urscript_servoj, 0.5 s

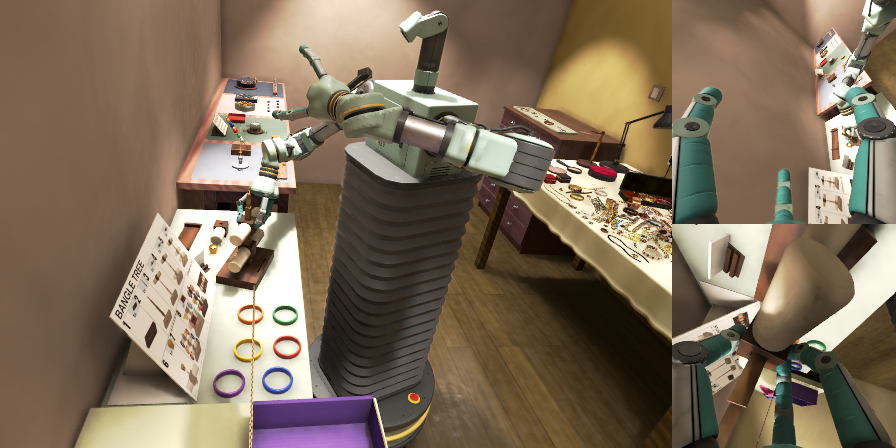R joints 26 43 -39 123 76 -91 -62, 455 -154 184, 36 40 -84, -78 63 -4, 29, tips 0 -54 146, 5 4 146, -6 4 145. L joints 120 61 -106 106 -9 55 154, 445 120 668, 1 -100 -7, -92 2 -40, 142, tips 0 82 147, 71 -41 147, -71 -41 147. Torso joints 480. Base. Camera 852 984 890, -45 -74 -49, -88 46 11
servoj([0.4601, 0.7429, -0.6894, 2.1426, 1.3256, -1.5885, -1.0764]) # right
rq_move(203) # right
set_thumb([0.000, -0.054, 0.146]) # right
set_index([0.005, 0.004, 0.146]) # right
set_middle([-0.006, 0.004, 0.145]) # right
servoj([2.0977, 1.0714, -1.8566, 1.8496, -0.1630, 0.9546, 2.6874]) # left
rq_move(0) # left
set_thumb([0.000, 0.082, 0.147]) # left
set_index([0.071, -0.041, 0.147]) # left
set_middle([-0.071, -0.041, 0.147]) # left
set_torso([0.480])
set_base([0.000, 0.000, 0.0000])

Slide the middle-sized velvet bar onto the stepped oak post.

servoj([0.4616, 0.7441, -0.6899, 2.1442, 1.3275, -1.5902, -1.0742]) # right
rq_move(82) # right
set_thumb([0.000, -0.077, 0.146]) # right
set_index([0.046, 0.026, 0.146]) # right
set_middle([-0.046, 0.027, 0.146]) # right
set_base([0.000, 0.000, -0.0001])
